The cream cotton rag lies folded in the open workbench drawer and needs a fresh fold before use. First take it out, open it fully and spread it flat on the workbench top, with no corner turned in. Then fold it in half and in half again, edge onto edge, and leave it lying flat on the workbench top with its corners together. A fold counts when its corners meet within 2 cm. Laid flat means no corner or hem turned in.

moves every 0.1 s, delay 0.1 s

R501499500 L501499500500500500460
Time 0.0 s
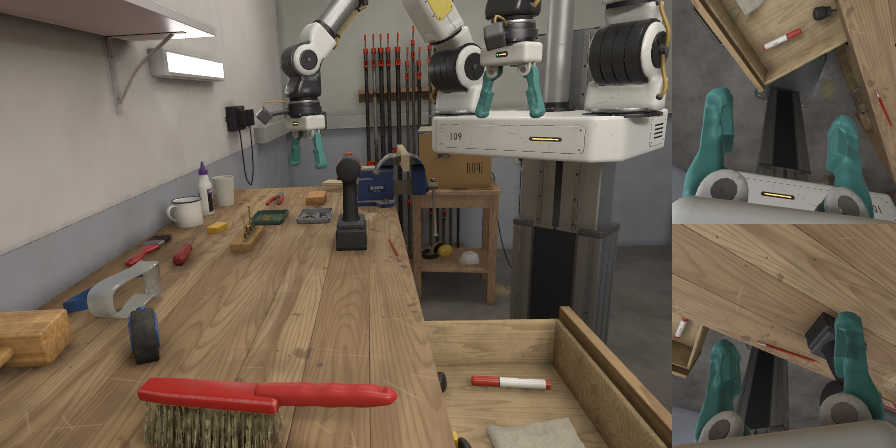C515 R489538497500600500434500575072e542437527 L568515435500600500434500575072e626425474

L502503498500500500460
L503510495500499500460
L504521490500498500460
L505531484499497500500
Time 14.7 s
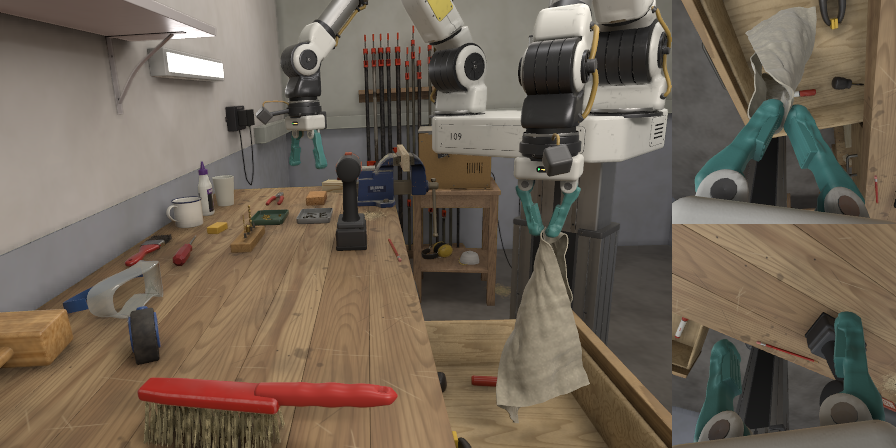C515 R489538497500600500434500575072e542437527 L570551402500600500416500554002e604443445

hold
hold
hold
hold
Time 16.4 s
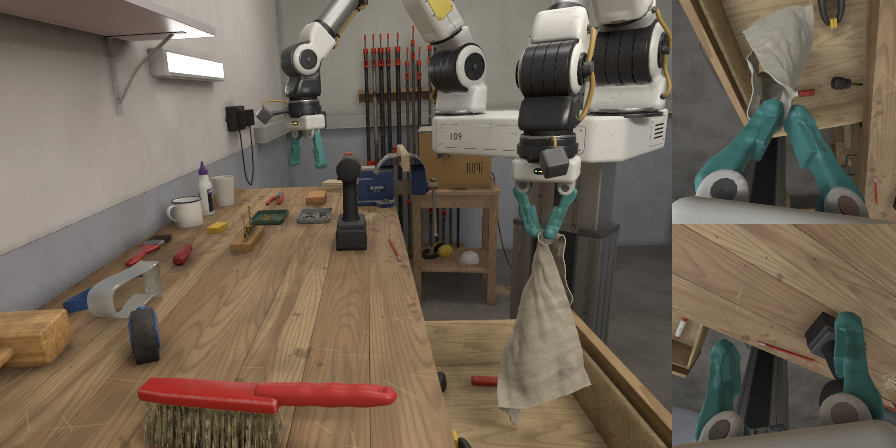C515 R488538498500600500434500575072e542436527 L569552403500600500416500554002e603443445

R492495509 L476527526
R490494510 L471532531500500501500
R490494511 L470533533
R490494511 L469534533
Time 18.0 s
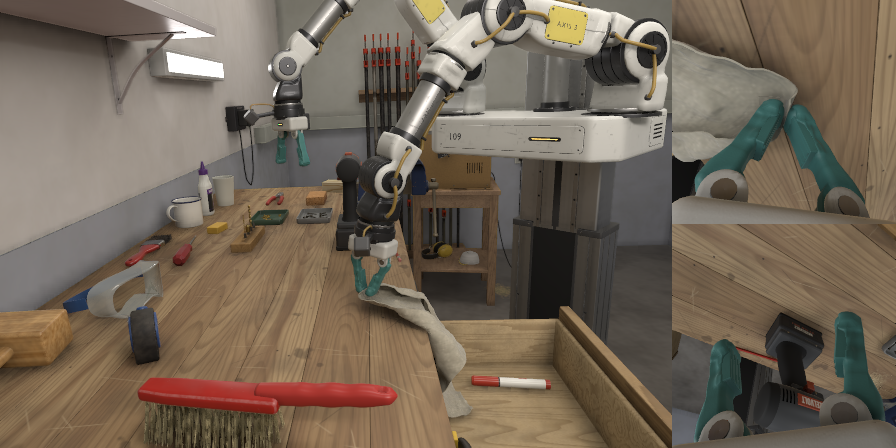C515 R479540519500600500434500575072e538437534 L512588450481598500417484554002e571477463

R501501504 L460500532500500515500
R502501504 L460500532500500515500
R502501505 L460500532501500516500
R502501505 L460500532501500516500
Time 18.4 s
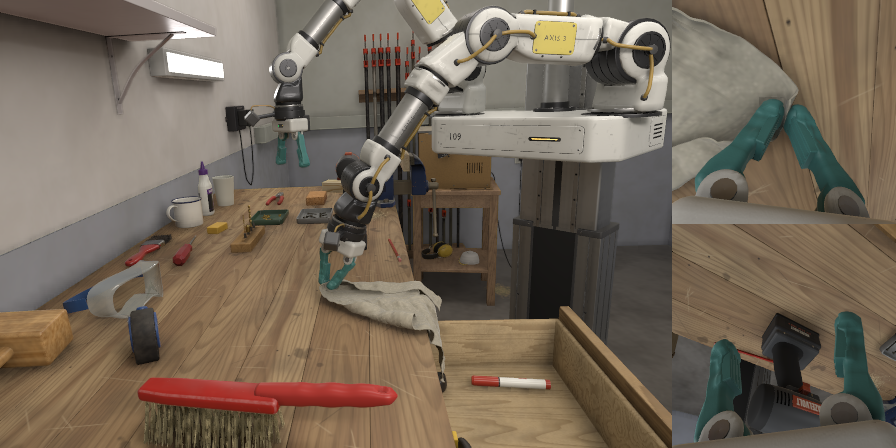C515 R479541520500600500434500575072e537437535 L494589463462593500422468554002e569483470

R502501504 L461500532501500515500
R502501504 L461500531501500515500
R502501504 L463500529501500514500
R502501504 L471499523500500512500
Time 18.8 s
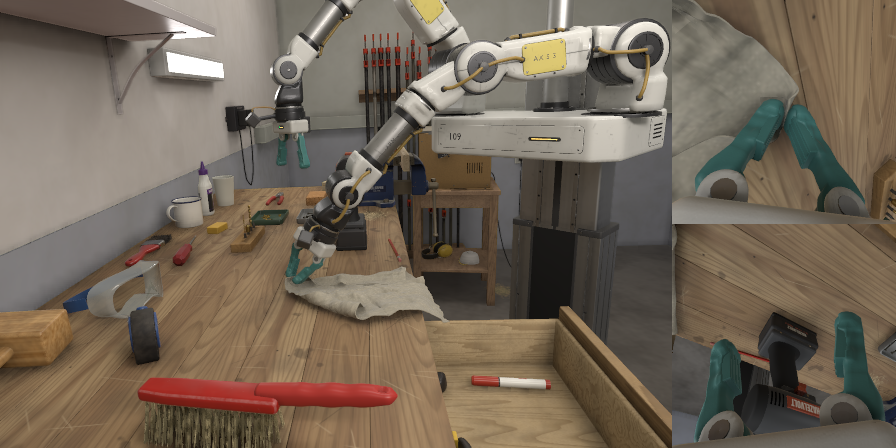C515 R479541522500600500434500575072e537437535 L477590475445583500430453554002e567495477

L481498516500500509500
L491497508
hold
hold
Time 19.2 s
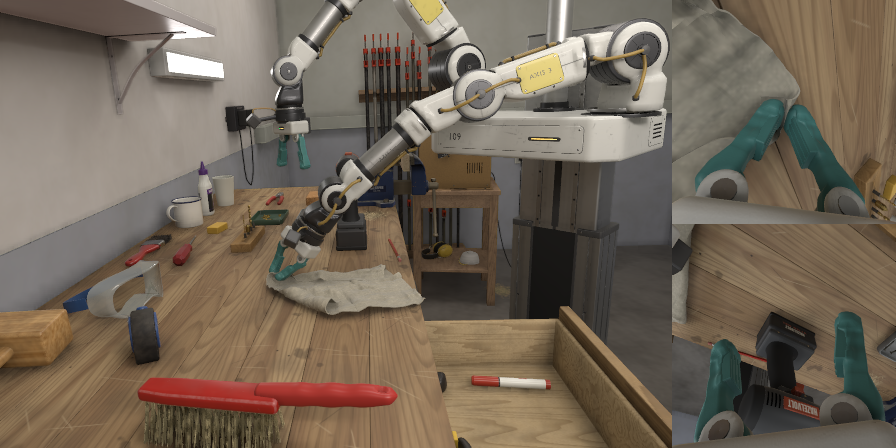C515 R479542523500600500434500575072e537437536 L470590481437578500435447554002e569508482

hold
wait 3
R503498500 L503498499
hold
L503498499
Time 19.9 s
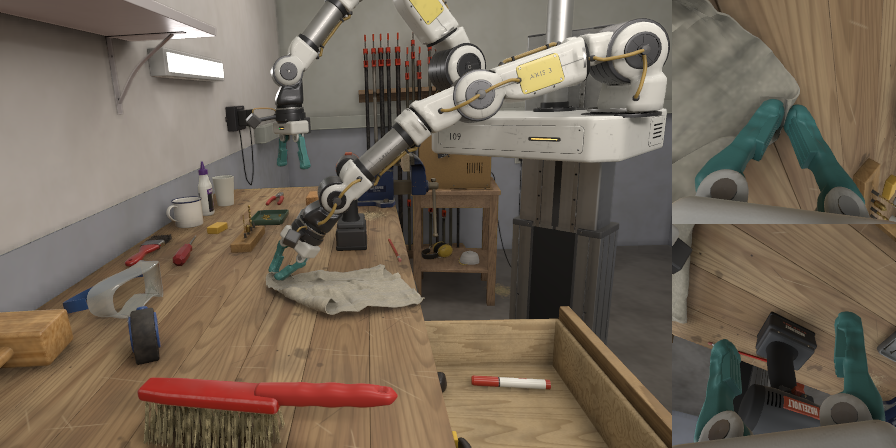C515 R479542523500600500434500575072e537437536 L470590481437578500435447554002e569507482

hold
hold
hold
hold
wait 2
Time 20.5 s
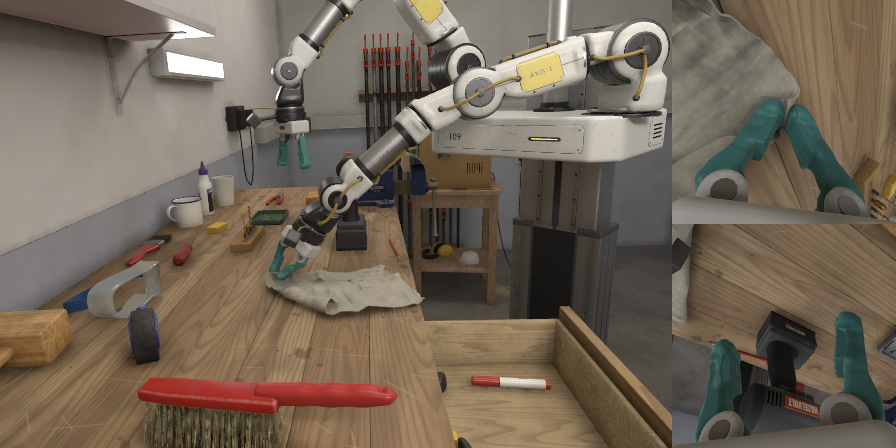C515 R479542523500600500434500575072e537437536 L470590481437578500435447554002e569507482

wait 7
R499502496500504499460 L502498499500500500528
R496506491500509498460 L502497499
R492511484500515498460 L501496499
R490515480499520497461 L502494499
R489517477499523496500 L504490497499503498500
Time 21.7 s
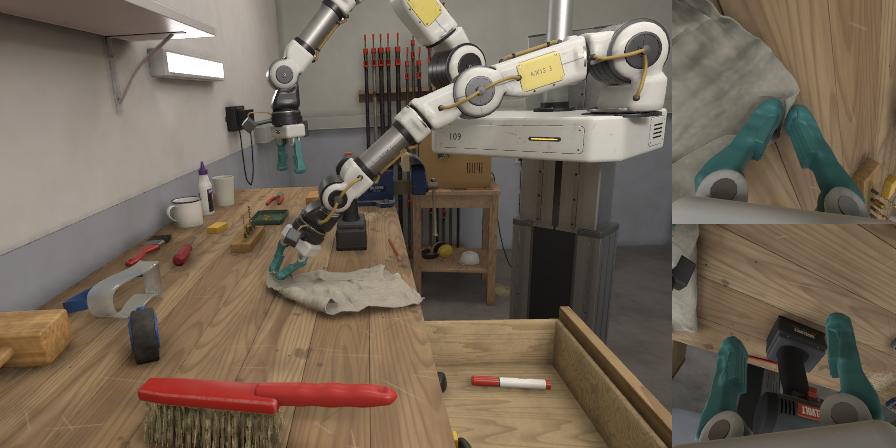C515 R477544520502600500443501582048e534440533 L470589480437578500435447554010e569506482

R488517477499523496500 L508485493497506495500
R489517477499523497500 L513478487494510491500
R490517477499523497500 L518472481492514487500
R492518476499524496500 L523472475491517484500
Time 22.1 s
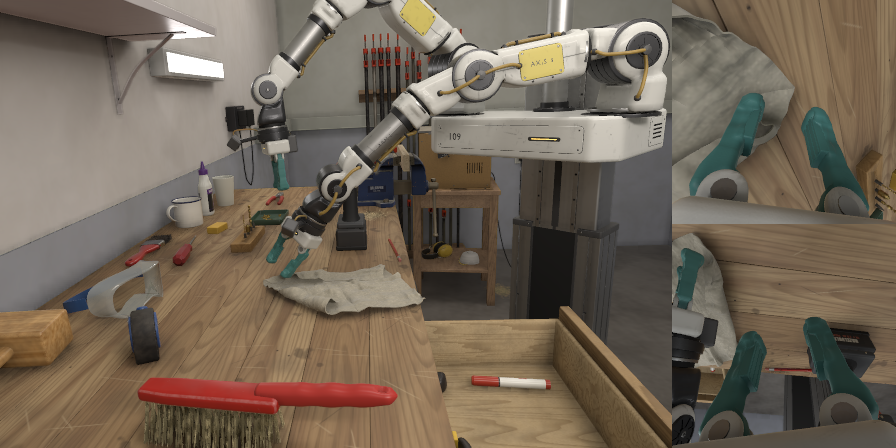C515 R472552510508600498472504596030e527449527 L472584478442582501436454561030e567497479

R493518476499524496500 L527479469490519482500
R495519476499523496500 L530490465490520482500
R497519477499523496500 L532499462490519482500
R500520477500523496500 L532504462490518483500
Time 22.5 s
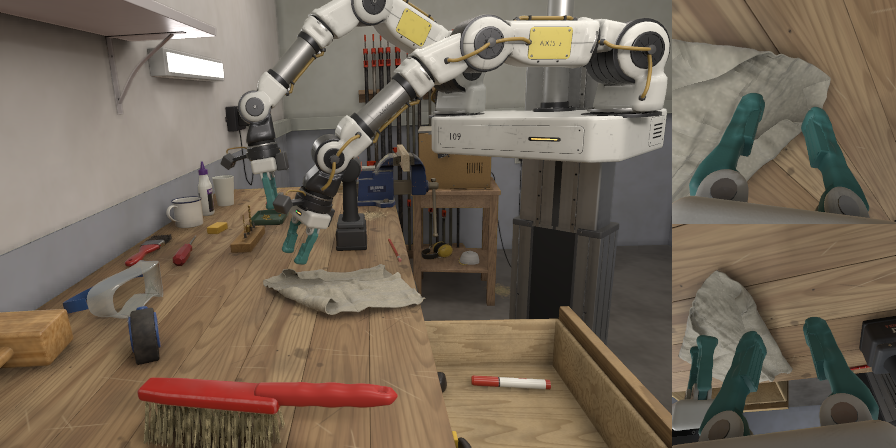C515 R469560500513599494506505600030e522459521 L483576466464593503446477581030e568485472

R503520476500523496500 L531506465491517484500
R505520476499523496500 L524505473493513488500
R506520476499524496500 L517504481495508491500
R506520477499524495500 L510502490497504495500
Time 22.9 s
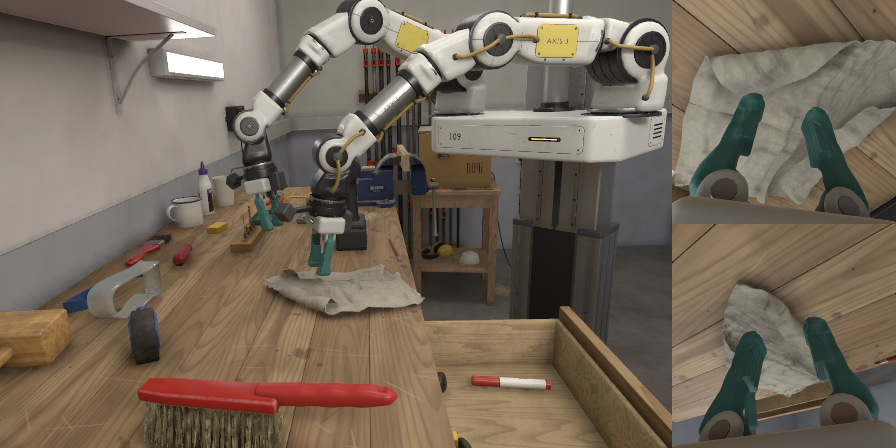C515 R470569490517598489538504592030e520469516 L494578453484599498463496593030e569485467

R507520478499522495500
R506516482499517497500
R505511487499512498500
R503505493500507499500
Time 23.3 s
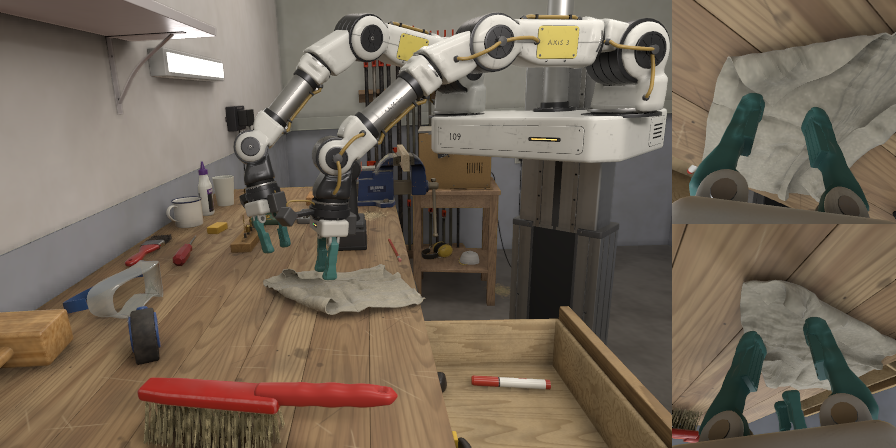C515 R472577482519597484564500577030e519476513 L496579451488599496466500594030e569486466

hold
hold
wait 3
L501499501
hold
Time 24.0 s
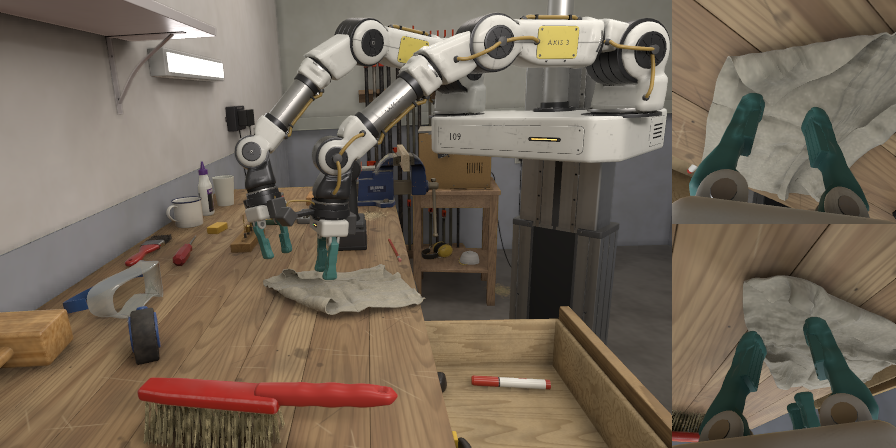C515 R472579480519597482569500572030e519478512 L496579451488599496466500594030e569486466

hold
hold
R502500501500496501500 L502500499
R501501501500491502500 L502501499
R500503502501484504500 L501503499
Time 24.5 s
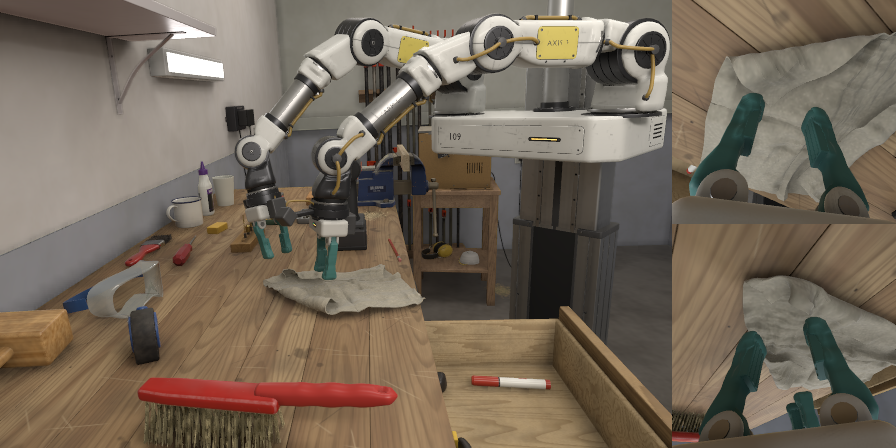C515 R472579480519597483568500574030e519478512 L496579451488599496466500594030e569487466

R500504503502478506500 L501505498499500501500
R499506503502473507500 L501506497499499501500
R499506503502470508500 L500506498
R498507504502469508500 L500506498500499502500
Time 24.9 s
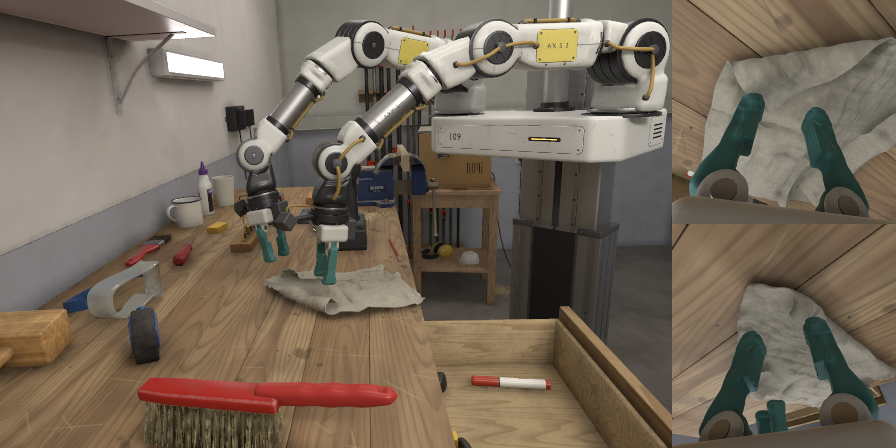C515 R472581481516598489543503590030e519480511 L496581450488599495466500594030e569489466

R499507504502469508500 L501506498500499502500
R499507503502469509500 L501506497
R498507503502469509500 L500508497499499501500
R498509503502473507500 L501510498
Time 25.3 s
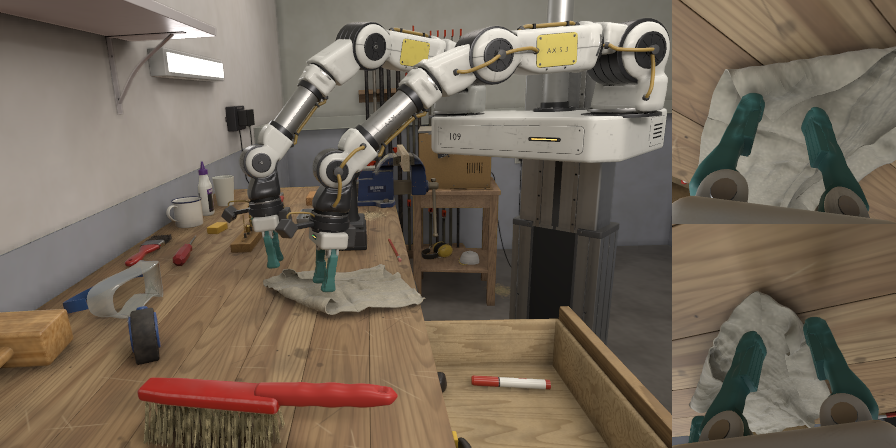C515 R470584482507600497500503600030e520480510 L495584449486599495465500594030e569492466

R499512502502480505500 L501511499500499501500
R500512501501489503500 L501512499
R501511500 L501511499
R502509500 L502509499
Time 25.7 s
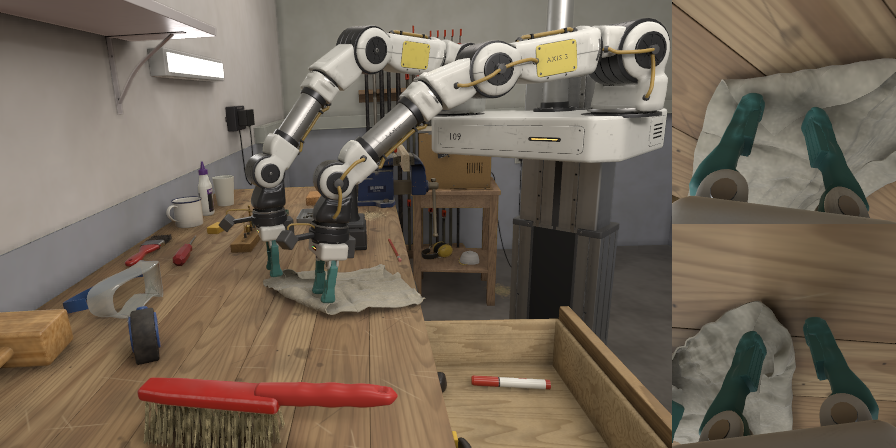C515 R469589483500600500470500595030e520483509 L495589449486599494463500593030e569498466

R502506500500500500470 L502506500500500501470
L502503500
hold
R501500500
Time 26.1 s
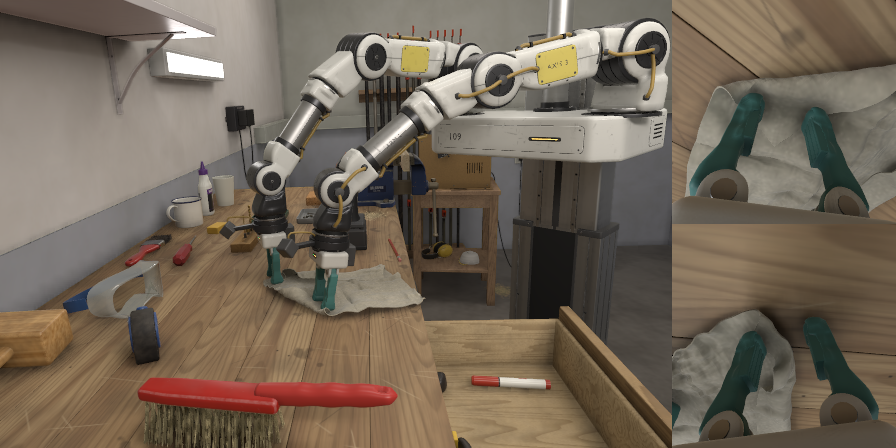C515 R469592483500600500469500595030e520485509 L495592448485599494463500593029e569501466

hold
hold
hold
hold
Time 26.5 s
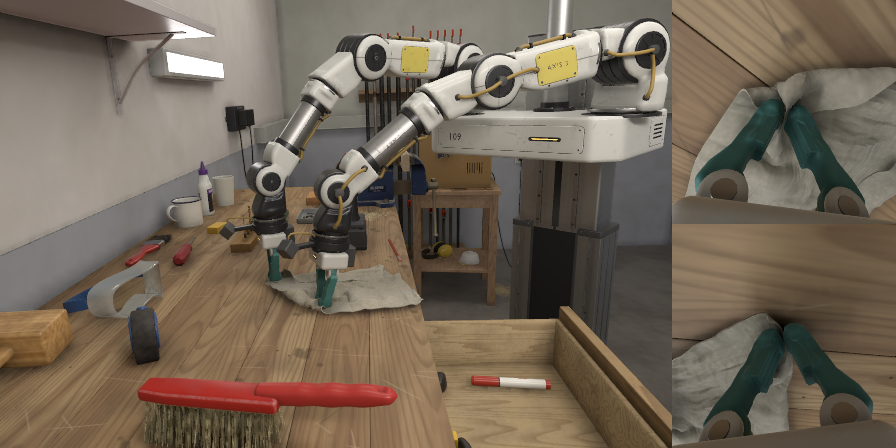C515 R469593483500600500469500595001e520486509 L495592448485599494464500593002e569501466

hold
R501496500 L502497500
R502493500 L502494500
R502489500 L502489500
R502485500 L502484500
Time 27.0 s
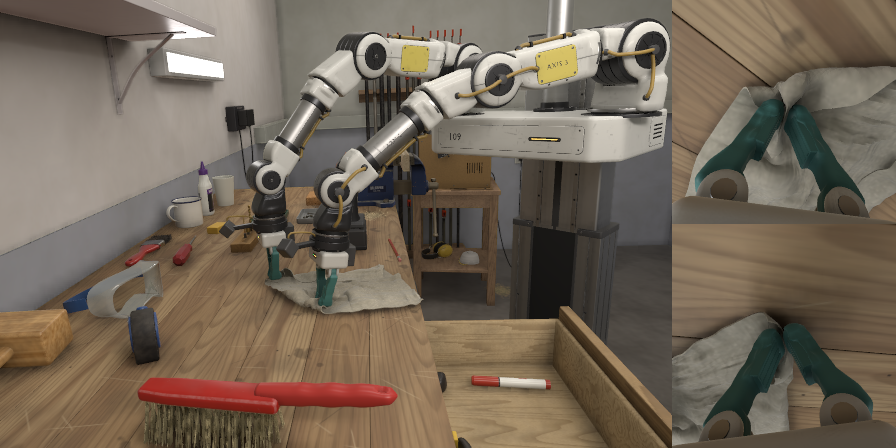C515 R469592483500600500469500595001e520485509 L495592448485599494464500593002e569500466

R501480501 L503480500
R502480501 L503480500
R502486500 L502486500
L502494500
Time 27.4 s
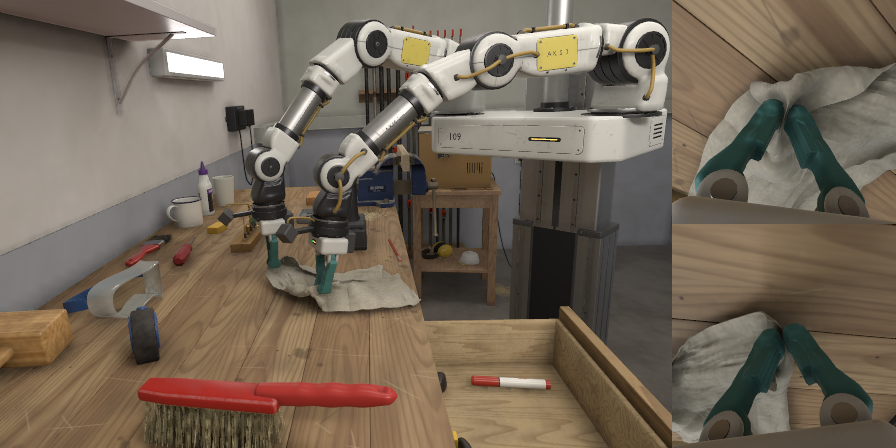C515 R469585483500600500469500595001e521479510 L495585448485599494464500593002e569492466

R501498500
L502499500
hold
hold
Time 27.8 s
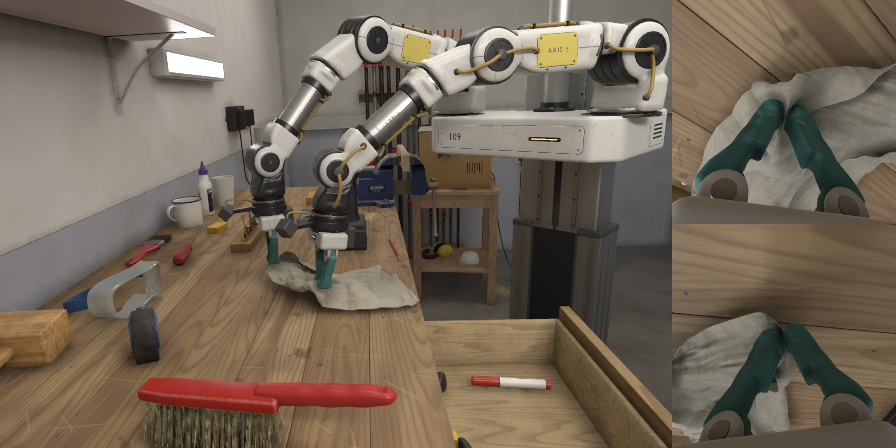C515 R469584483500600500469500595001e521478510 L495584448485599494463500593002e569491466

hold
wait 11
R501506500500501501500
R500512499500501501526
R501516499
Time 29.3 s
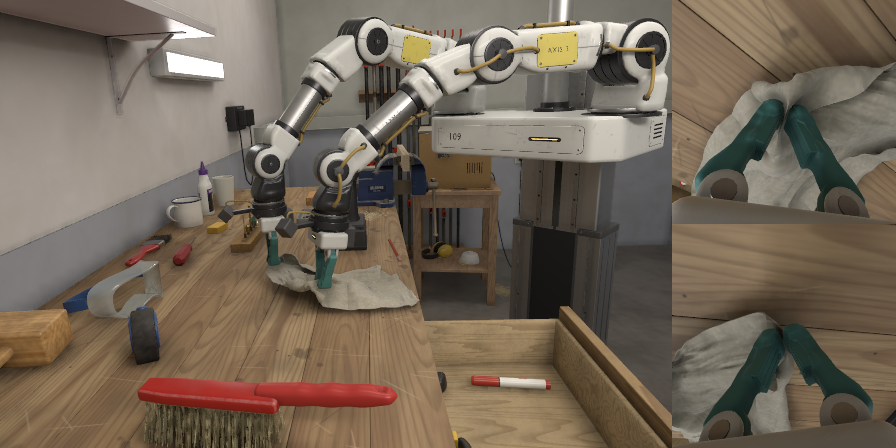C515 R469585483500600500470500595001e521478510 L495584449485599494464500593002e569491466

R501514500
R502508501
R502502500500501500500
R502496500500504500500
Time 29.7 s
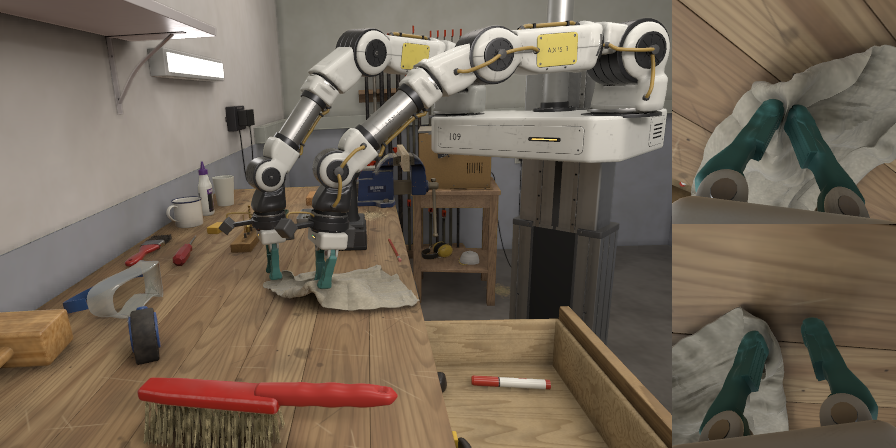C515 R469590483500600500470500596027e520483509 L495584449485599494464500593002e569491466

R502493500500508499500
R502489500500515498500
R502488499500522497500
R502488499499528497500
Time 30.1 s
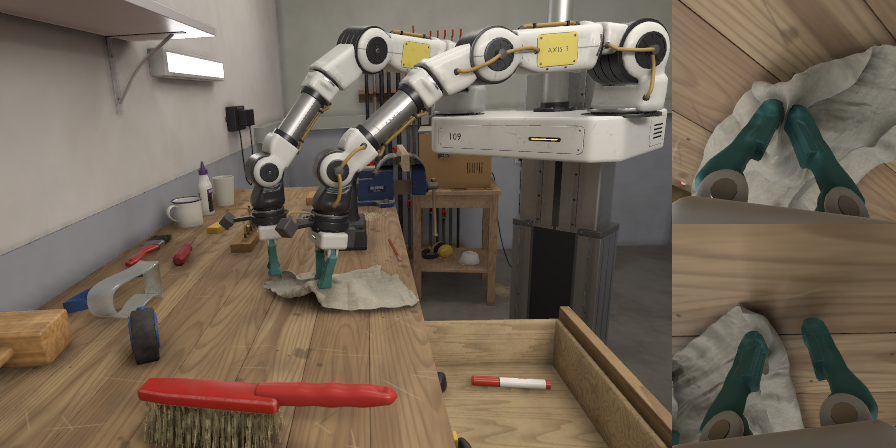C515 R469588483502600500486500599027e520482509 L495584449485599494464500593002e569491466

R502490498498532497500
R503492498498534496500
R503494498498534496500
R502495497497534497500
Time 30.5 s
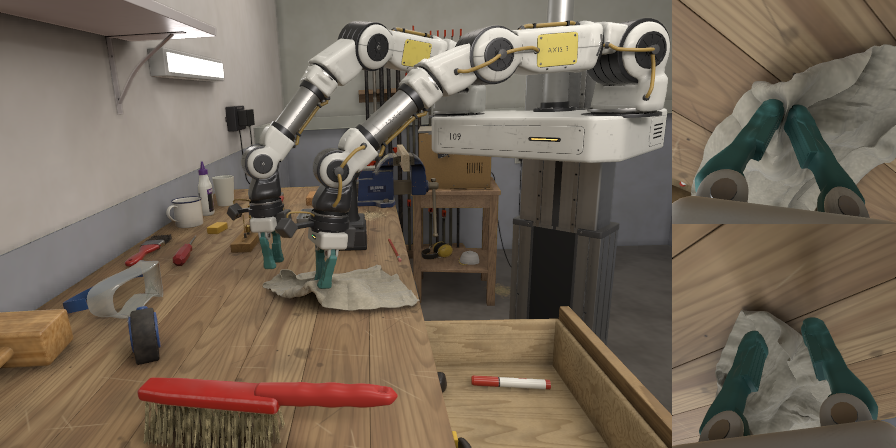C515 R469584482506600496531502595027e521480509 L495584449485599494464500593002e569491466

R503496497497534497500
R503496498497534496500
R502496498498533496500
R502496497498531497500
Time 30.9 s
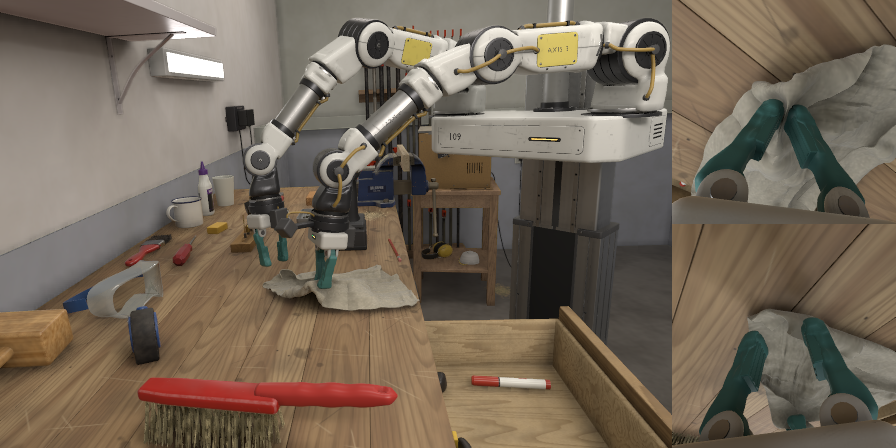C515 R470583481508599489573502569027e521479509 L495584449485599494464500593002e569491466

R502496497498526498500
R502497499498519499500
R502498500499512499500
R502498500500506499500
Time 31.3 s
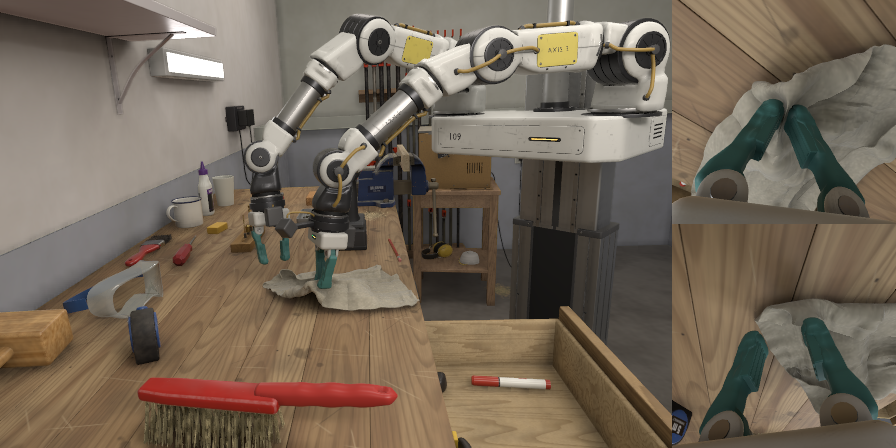C515 R470582481506599484591501541027e522477509 L495584449485599494464500593002e569491466

hold
hold
hold
R501504498500499501500
R501511496501498501500
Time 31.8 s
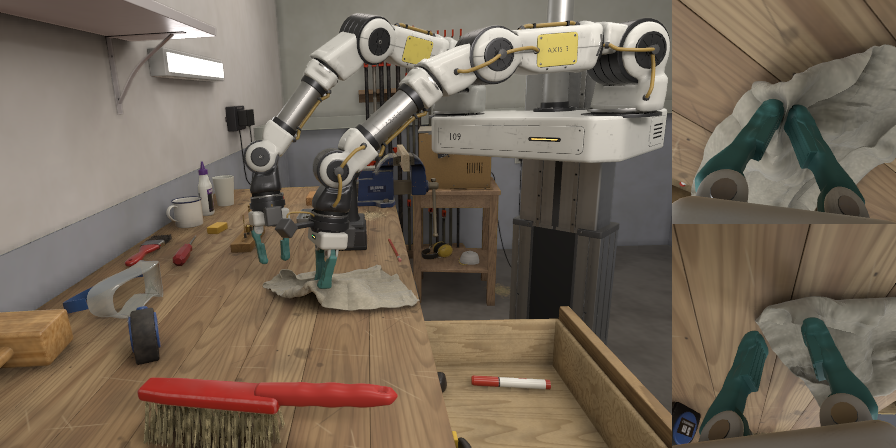C515 R470582480507598484593500538027e522477508 L495584449485599494464500593002e569491466

R501517495502497501500
R501519494502497501500
R501516495501498501500
R501511497501499501500
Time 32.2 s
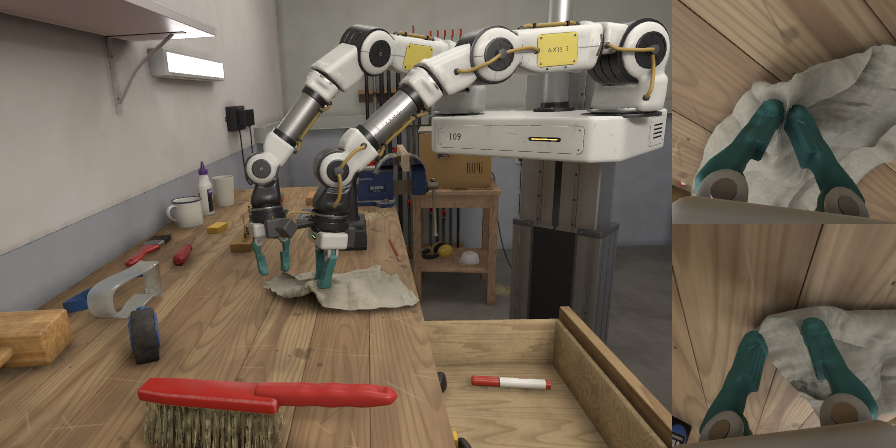C515 R470588479506599486591500541027e522484507 L495584449485599494464500593002e569491466

R501507499
R502505500
hold
R501501501500500500490
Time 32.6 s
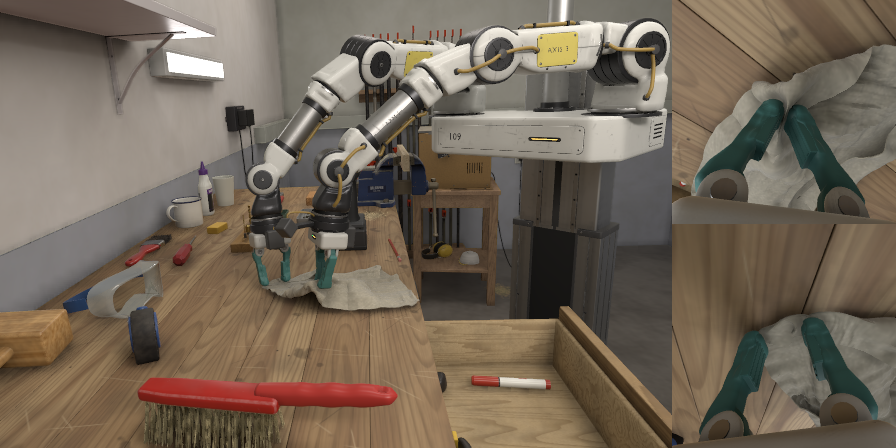C515 R470592478506599487591500542027e522488506 L495584449485599494464500593002e569491466

R501501501500500500490
R501501501500500500490
hold
R501501501500500500490
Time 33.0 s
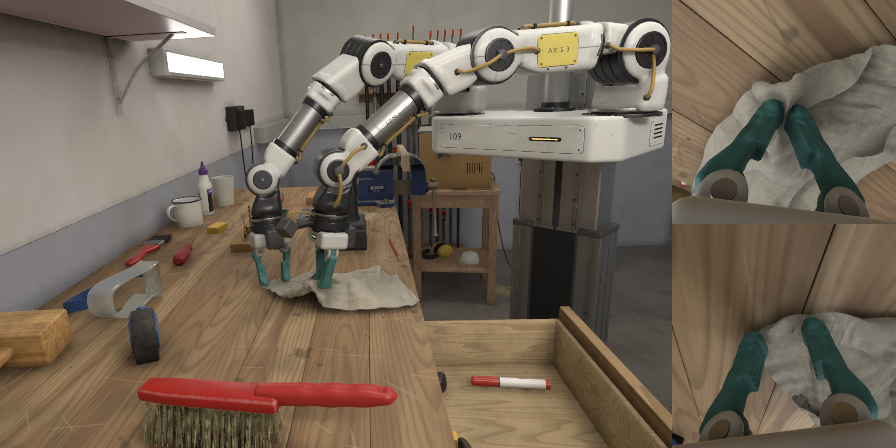C515 R470592478506599487591500542025e521488506 L495584448485599494464500593002e569491466

R502501500500500500491
R502501500500500501491
R501501501500500501491
R501500501500500500495
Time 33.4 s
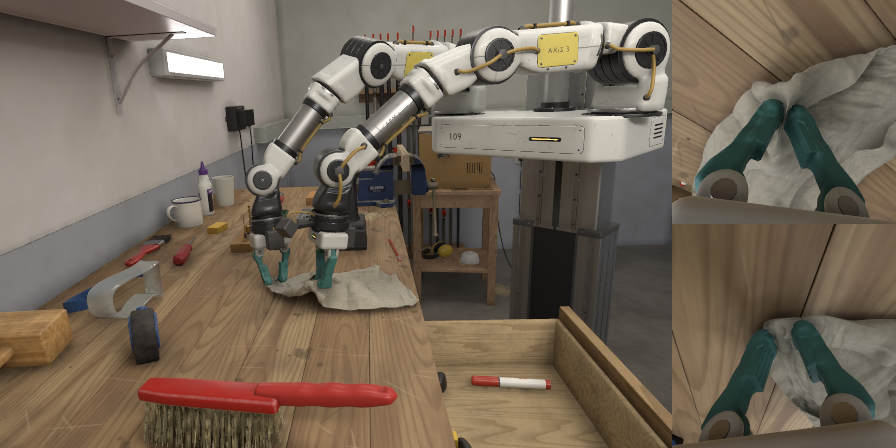C515 R470593478506599487591500542007e521488506 L495584449485599494464500593002e569491466

hold
hold
hold
hold
R502497500
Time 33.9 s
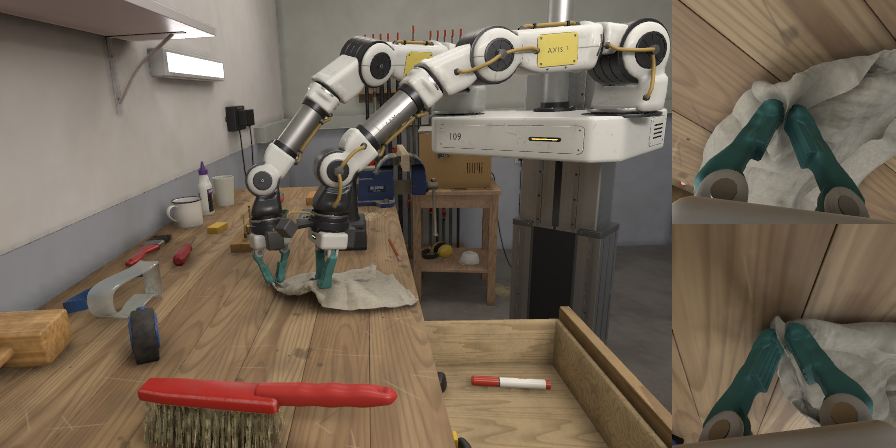C515 R470593478506599487591500542002e521488506 L495584449485599494463500593002e569491466

R502494500
R501489500
R501484501
R502481501
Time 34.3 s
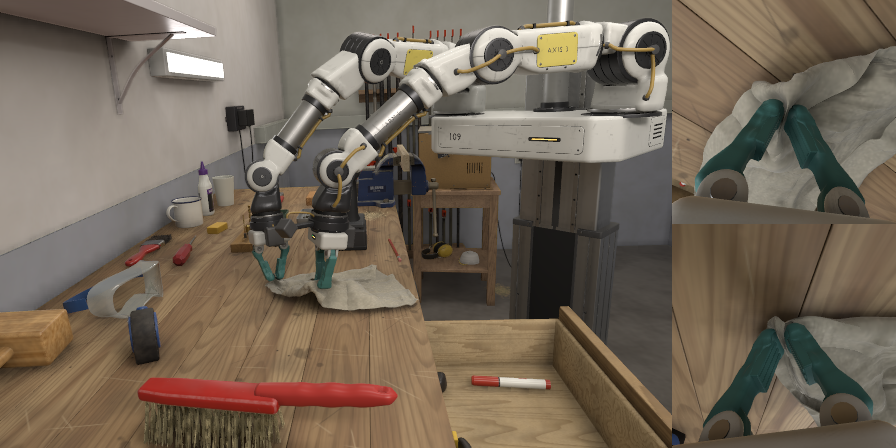C515 R470590478506599487591500542002e522486506 L495584449485599494464500593002e569491466

R502480500
R502486500
R501493500
hold
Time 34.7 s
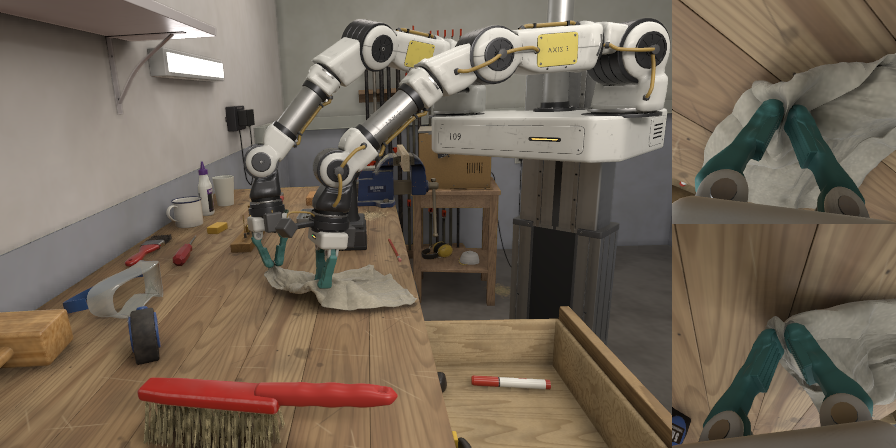C515 R470584478506599487591500542002e523480506 L495584449485599494464500593002e569491466

hold
R502499500
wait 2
R501496499499495501500 L502495499
R499491497499490502500 L501491497
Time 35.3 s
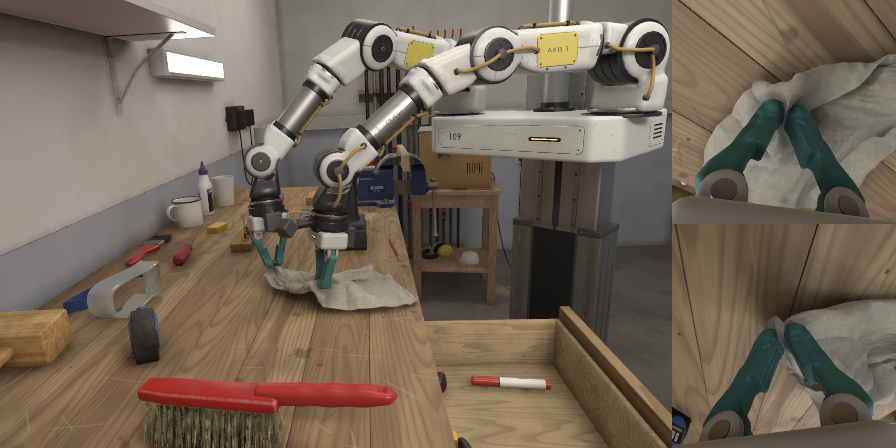C515 R470584478506599487591500542002e523480506 L495584449485599494464500593002e569491466

R497485495498483503500 L501485494500501499500
R496480493497476504500 L501480492
R496476492496470504500 L500476490
R495473491496467505500 L500474490
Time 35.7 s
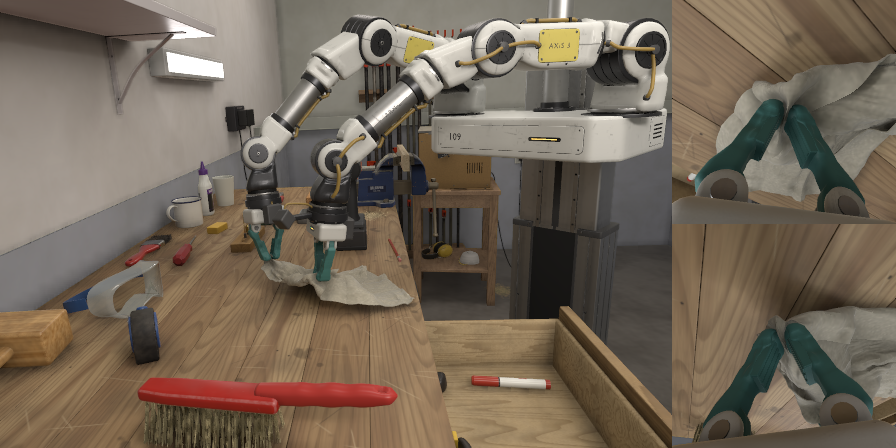C515 R468579476505599485579505561002e522477508 L495579446486599495464500593002e569488465

R494472489497467506500 L500473489501501500500
R493471488498467508500 L499471488500501501500
R494472488500467509500 L499471488500501502500
R494471488500467510500 L499471488499501502500
